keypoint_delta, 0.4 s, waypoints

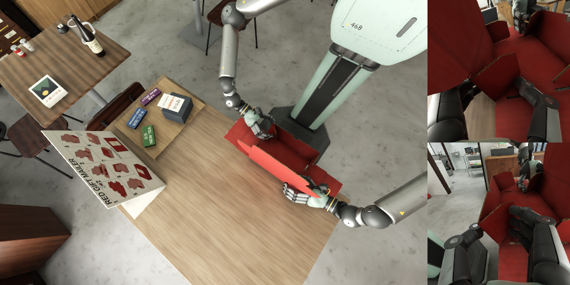R 218 848 381, 77 27 -58, -60 -1 -80, 39, tips 0 -28 145, 23 27 147, 0 28 146, -23 25 147. L 282 868 149, -74 33 59, 67 29 68, 59, tips 0 39 145, 23 -38 147, 0 -38 146, -23 -38 146. Base. Camera 894, -6 93 36, 100 6 0

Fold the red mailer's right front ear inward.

R501502493496500494503500504t500508498i500495499m500498499r500498499 L501511503504507501495498491t500508501i500502500m500500500r500500500 B500500500
